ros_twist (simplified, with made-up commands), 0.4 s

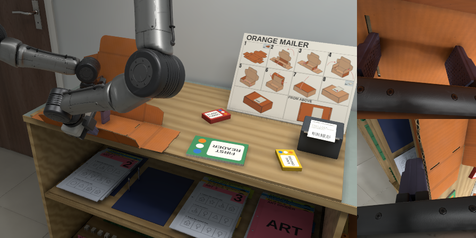R 14 -49 862, 64 0 -77, 77 -1 64, 0. L 154 51 824, 0 0 -100, -1 -100 0, 94. Base. Camera -733 -674 1404, 81 36 -47, 41 -91 2

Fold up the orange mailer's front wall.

right_twist: {linear: {x: 0.105, y: -0.001, z: 0.000}, angular: {x: 0.00, y: 0.00, z: 0.00}}
right_gripper: {position: 0.000}
left_twist: {linear: {x: 0.000, y: 0.000, z: 0.000}, angular: {x: 0.00, y: 0.00, z: 0.00}}
left_gripper: {position: 0.094}
cmd_vel: {linear: {x: 0.000, y: 0.000}, angular: {z: 0.000}}
